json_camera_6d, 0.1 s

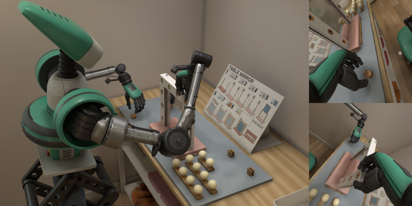R 121 -34 1481, 3 87 50, -41 -44 80, 34, tips 15 22 124, 21 71 125, 4 71 125, -13 72 122, -28 74 110. L -113 32 1900, 2 87 50, -70 -34 63, 42, tips 15 -18 125, 21 -75 125, 4 -76 125, -13 -76 122, -27 -78 109. Base. Camera 1026, -2 -87 -49
{"right": {"position": [0.121, -0.034, 1.481], "rotation": [-0.910, 0.227, -0.347, -0.414, -0.443, 0.795], "gripper": 0.034, "thumb": [0.015, 0.022, 0.124], "index": [0.021, 0.071, 0.125], "middle": [0.004, 0.071, 0.125], "ring": [-0.013, 0.072, 0.122], "little": [-0.028, 0.074, 0.110]}, "left": {"position": [-0.113, 0.032, 1.900], "rotation": [-0.717, 0.361, -0.596, -0.696, -0.343, 0.631], "gripper": 0.042, "thumb": [0.015, -0.018, 0.125], "index": [0.021, -0.075, 0.125], "middle": [0.004, -0.076, 0.125], "ring": [-0.013, -0.076, 0.122], "little": [-0.027, -0.078, 0.109]}, "base": [0.000, 0.000, 0.000]}

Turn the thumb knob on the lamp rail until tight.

{"right": {"position": [0.144, -0.037, 1.487], "rotation": [-0.910, 0.222, -0.351, -0.415, -0.442, 0.795], "gripper": 0.034, "thumb": [0.015, 0.022, 0.124], "index": [0.021, 0.071, 0.125], "middle": [0.004, 0.072, 0.125], "ring": [-0.013, 0.072, 0.122], "little": [-0.028, 0.073, 0.110]}, "left": {"position": [-0.112, 0.033, 1.901], "rotation": [-0.718, 0.360, -0.596, -0.696, -0.343, 0.631], "gripper": 0.042, "thumb": [0.015, -0.018, 0.125], "index": [0.021, -0.076, 0.125], "middle": [0.004, -0.075, 0.125], "ring": [-0.013, -0.076, 0.122], "little": [-0.028, -0.078, 0.109]}, "base": [0.000, 0.000, 0.001]}
